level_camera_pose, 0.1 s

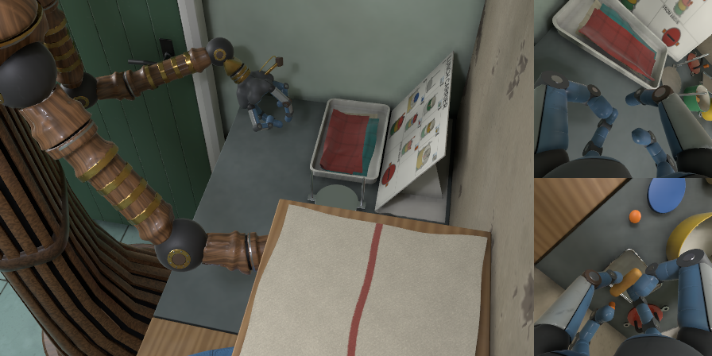R 179 1281 721, 0 100 3, 7 -3 100, 19, tips 0 -15 179, 34 0 132, 0 24 180, -34 0 132. L -27 1249 1324, 62 74 -27, 65 -67 -36, 27, tips 0 20 172, 34 0 132, 0 -27 179, -34 0 132. Base. Camera 2155, -5 75 66, 100 6 0
R545820430500600503507497600019t500500500i500500500m500500500r500500500 L493812581562574473565433464027t500500500i500500500m500500500r500500500 B500500500

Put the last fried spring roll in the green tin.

R542815434500600504497496600015t500501499m500499499 L493812581562574473565433464028t500501500m500500501r500500501
